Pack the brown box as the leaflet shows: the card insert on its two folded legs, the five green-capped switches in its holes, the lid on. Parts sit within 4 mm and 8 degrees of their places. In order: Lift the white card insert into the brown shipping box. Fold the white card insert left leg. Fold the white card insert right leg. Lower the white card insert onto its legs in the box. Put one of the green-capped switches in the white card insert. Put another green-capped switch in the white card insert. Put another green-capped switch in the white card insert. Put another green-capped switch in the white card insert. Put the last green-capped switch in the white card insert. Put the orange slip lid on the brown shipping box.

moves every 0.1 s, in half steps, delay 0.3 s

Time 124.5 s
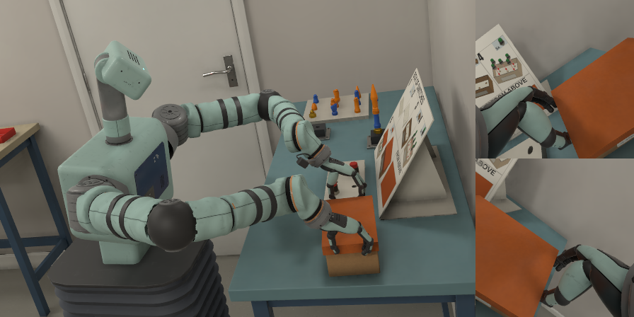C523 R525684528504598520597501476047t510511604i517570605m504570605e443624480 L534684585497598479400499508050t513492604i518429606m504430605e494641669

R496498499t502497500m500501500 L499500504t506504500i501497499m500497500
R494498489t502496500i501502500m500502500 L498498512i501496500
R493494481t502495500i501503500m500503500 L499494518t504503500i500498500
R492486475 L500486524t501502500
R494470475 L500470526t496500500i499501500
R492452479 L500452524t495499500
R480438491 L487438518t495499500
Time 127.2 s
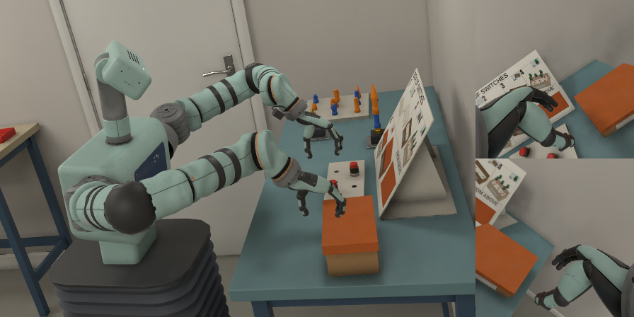C523 R513655523503598520597501477055t513505604i518573605m504573605e429608473 L524655596497598479400499508056t513495605i518426606m504427605e488622681

hold
hold
hold
hold
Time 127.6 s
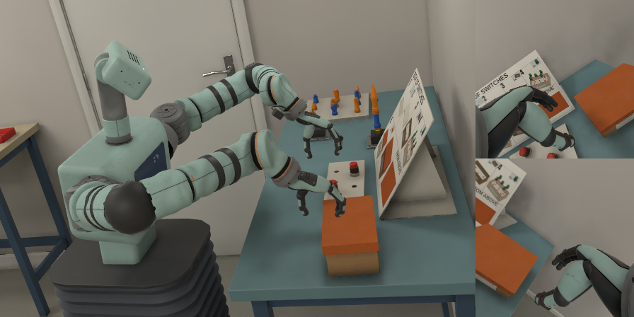C523 R513654523503598520597501477055t513505604i518573605m504573605e429608473 L524655596497598479400499508056t513495605i518426606m504427605e488622681

done
